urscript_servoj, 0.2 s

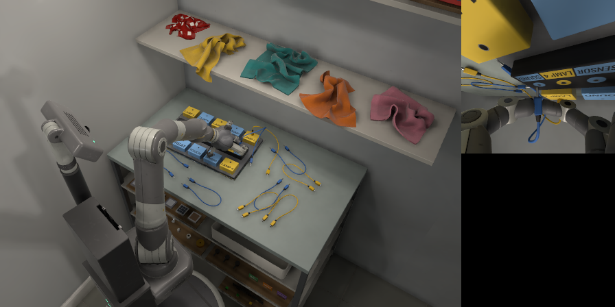R joints -48 17 -20 116 -80 37 3, 661 170 68, 73 -24 -64, 27 96 -6, 6, tips 0 -16 157, 30 122 159, 0 13 160, -30 127 155. Torso joints 532. Base. Camera -233 -691 1381, 46 48 -74, 73 -69 0
servoj([-0.8421, 0.2965, -0.3493, 2.0214, -1.4018, 0.6400, 0.0543])
rq_move(245)
set_thumb([0.000, -0.016, 0.157])
set_index([0.030, 0.122, 0.159])
set_middle([0.000, 0.013, 0.160])
set_ring([-0.030, 0.127, 0.155])
set_torso([0.532])
set_base([0.000, 0.000, 0.0000])

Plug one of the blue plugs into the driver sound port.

servoj([-0.8240, 0.2896, -0.3619, 2.0322, -1.4317, 0.5652, 0.1507])
rq_move(255)
set_thumb([0.000, -0.011, 0.155])
set_index([0.030, 0.124, 0.158])
set_middle([0.000, 0.006, 0.156])
set_base([0.000, 0.000, -0.0003])
